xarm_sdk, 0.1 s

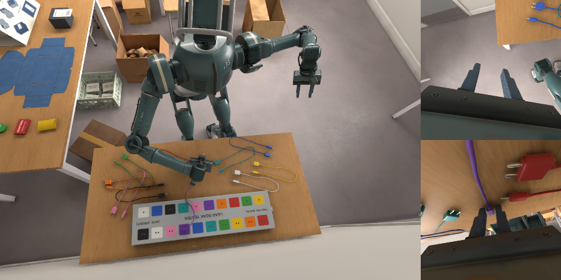R 374 -139 16, -51 30 -81, -51 -86 0, 20. L 315 398 256, 35 13 -93, -53 -79 -31, 42. Base. Camera 697 -267 1045, -37 18 -91, 36 93 4
right.set_servo_cartesian([373.6, -139.0, 15.6, -180.0, 36.0, -30.7])
right.set_gripper_position(152)
left.set_servo_cartesian([314.5, 397.6, 256.0, -161.7, -12.1, -37.4])
left.set_gripper_position(327)
base.move(0.0, 0.0, 0.0)

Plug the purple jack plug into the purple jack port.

right.set_servo_cartesian([373.3, -138.4, 14.6, -180.0, 35.8, -30.8])
right.set_gripper_position(0)
left.set_servo_cartesian([314.8, 397.6, 256.0, -161.8, -12.1, -37.4])
base.move(0.1, 0.0, 0.0)
